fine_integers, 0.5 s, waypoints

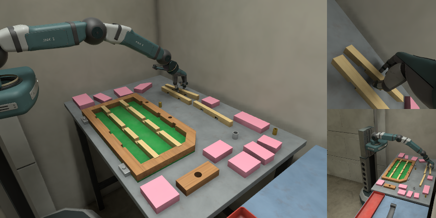R 812 180 24, 4 -9 -100, 94 34 0, 17, tips 15 24 125, 16 70 125, 6 43 74. Base. Camera 297 -835 524, 33 82 -48, 92 -39 -5
81210,18032,2419,17597,25042,-769,1732,1533,2432,12457,1551,6987,12506,619,4340,7448,0,0,0

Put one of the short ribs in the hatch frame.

81226,18028,2379,17602,25039,-783,593,1541,3384,12465,1559,6337,12515,615,4337,7454,-1,0,3
